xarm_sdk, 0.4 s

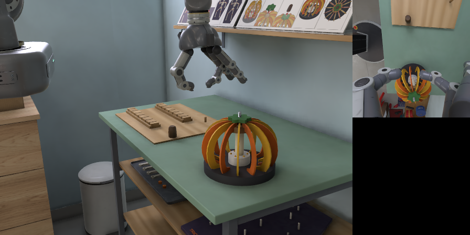R 546 164 196, 1 0 -100, 98 22 1, 39, tips 0 -34 158, 30 124 157, 0 28 159, -30 124 157. Base. Camera 232 -800 414, 23 93 -29, 97 -25 -3
arm.set_servo_cartesian([546.3, 164.5, 195.6, 179.2, -0.1, 102.7])
arm.set_gripper_position(220)
arm.move_thumb(0.0, -34.2, 158.2)
arm.move_index(30.3, 124.1, 157.1)
arm.move_middle(0.0, 28.5, 159.3)
arm.move_ring(-30.3, 124.1, 157.4)
base.move(0.0, 0.0, 0.0)

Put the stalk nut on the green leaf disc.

arm.set_servo_cartesian([510.9, 261.2, 146.2, 179.7, -0.1, 110.5])
arm.set_gripper_position(227)
arm.move_thumb(0.0, -33.6, 158.2)
arm.move_index(30.3, 124.6, 156.6)
arm.move_middle(0.0, 30.6, 159.5)
arm.move_ring(-30.3, 124.4, 157.0)
base.move(-0.1, 0.1, 0.0)
